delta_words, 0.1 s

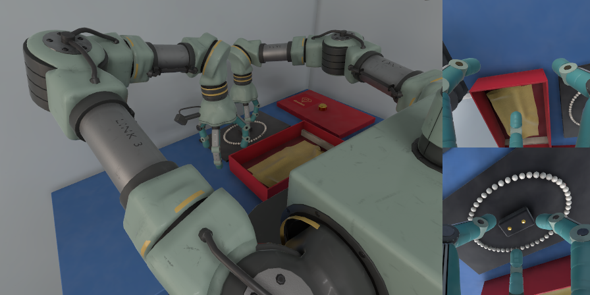R 39 485 809, 0 100 0, 92 0 -40, 58, tips 0 -37 147, 32 18 147, -32 19 147. L -33 405 545, 3 100 -4, -78 4 63, 100, tips 0 58 147, 50 -29 147, -50 -29 147. Base. Camera 539, -5 59 81, 100 9 0

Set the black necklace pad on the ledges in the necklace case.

R right 0 tipaway 0 open 1t500500501i501500500m500500500 L left 50 up 3 near 18 tipaway 1 cw 14 tipleft 1 open 1t500500500i501500500m500500500 B500500500
